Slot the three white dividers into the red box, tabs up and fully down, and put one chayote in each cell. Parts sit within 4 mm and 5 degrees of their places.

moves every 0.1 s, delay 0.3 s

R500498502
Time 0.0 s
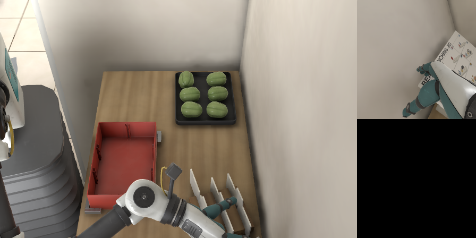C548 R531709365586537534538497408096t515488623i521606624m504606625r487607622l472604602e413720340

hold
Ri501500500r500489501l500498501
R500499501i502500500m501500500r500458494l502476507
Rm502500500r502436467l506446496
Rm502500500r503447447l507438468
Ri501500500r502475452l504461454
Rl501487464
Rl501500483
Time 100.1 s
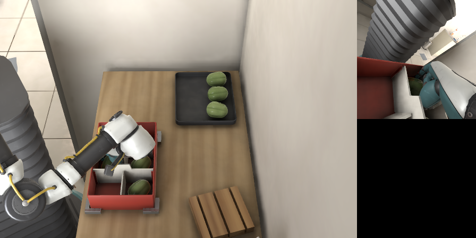C548 R443774451494599510419489558034t514513624i516579625m506545563r489543556l478542551e403727392

R499466501
R500459500t500499500i500501500m500499503r500499502l500499502
R506457500499504500500t501499500m500499507r501497504l500499503
R514461500499508500500t501497500i500504500m500498507r500498506l501498505
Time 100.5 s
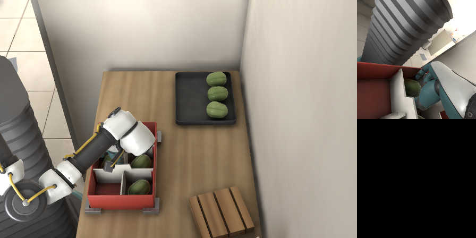C548 R443764451494599510419489558034t514513624i516579625m506545563r489543556l478542551e406722388

R523473499500513500500i499503500m500500506r500499503l501499503
R530485498500517499500t500497500i499504500m500500505r500500502l501498504
R533493498499519499500t500498500r500500502
R533495498499519499500l501499503
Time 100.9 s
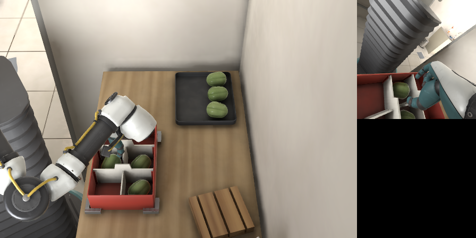C548 R449751451496599510425490566037t515511624i516582626m506543570r490540561l478540556e413708381

R533496498499519499500r500500502
R534497498499519499500r500500502
R534498499500519499500r500500502l500500501
R534499500500519499500r500500502
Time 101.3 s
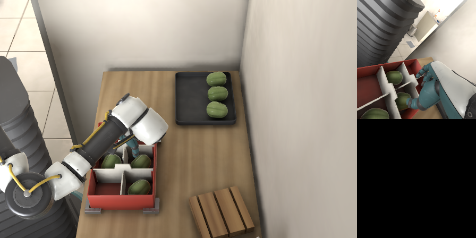C548 R463749449499600509446492584040t515509624i515584625m506543574r490540564l479539559e415705380

R533500500499519498500
R534501500499519498500
R534502499500519498500
R534503500500519499500
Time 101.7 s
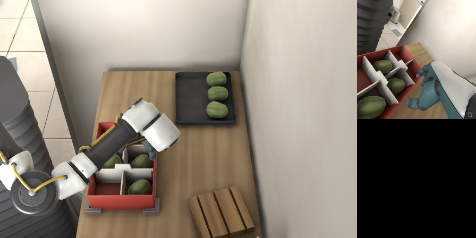C548 R477749448502600509470493595040t515509624i515584625m506543574r490540566l479539560e417708384

R534504500500519499500
R535504501500519499500
R534505501499518498500
R532506501499517498500
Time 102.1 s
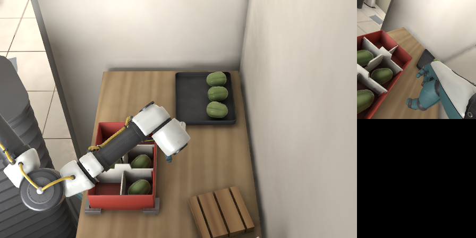C548 R494751448506600507500493600040t515509624i515584625m506543574r490540566l479539560e420713391

R526506501500515499500
R522505501500513499500
R516503501500509499500
R511501501500506499500
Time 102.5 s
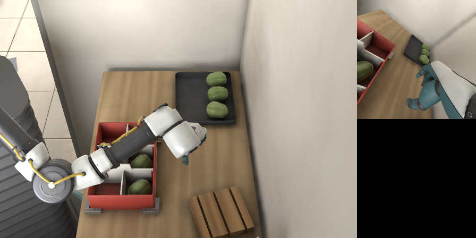C548 R505754448508600506521493598040t515509624i515584625m506543574r490540566l479539560e423717400

hold
hold
R499498500
hold
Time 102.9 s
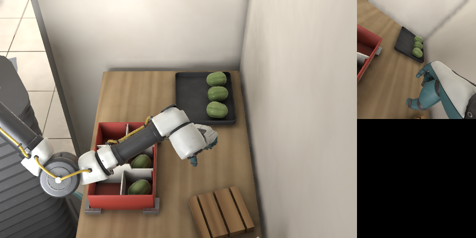C548 R511755448509599505530492595040t515509624i515584625m506543574r490540566l479539560e425719404

hold
B500500503
B502500513
B504500528
B506500543
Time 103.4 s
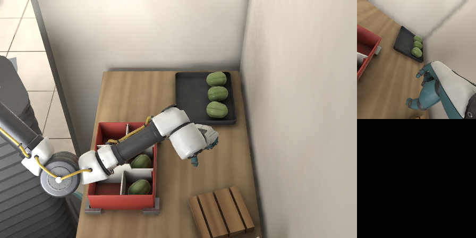C548 R511755449509599505529492595040t515509624i515584625m506543574r490540566l479539560e425719405

R500499502499501500500 B508501554
B510501563
R499499502 B510501569
B510501572
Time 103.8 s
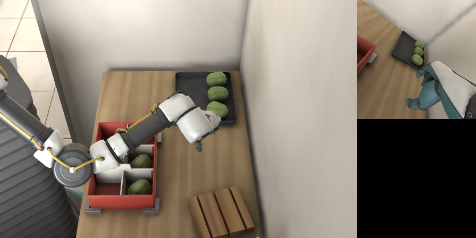C548 R515755474509599506517493598040t515509624i515584625m506543574r490540566l479539560e434719416

B510501572
B510500568
B509500562
B507501552
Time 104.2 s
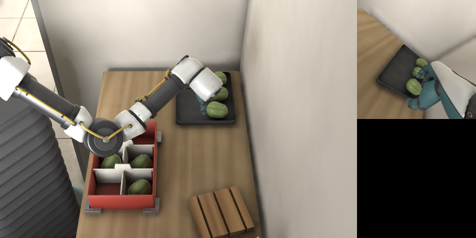C548 R516756509507599507498493600040t515509624i515584625m506543574r490540566l479539560e448719439

B505501539
B504500524
hold
hold
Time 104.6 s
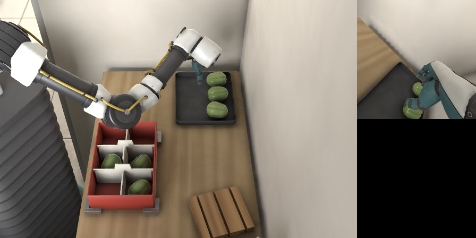C548 R511756538506600508482493598040t515509624i515584625m506543574r490540566l479539560e455719458

hold
hold
hold
hold
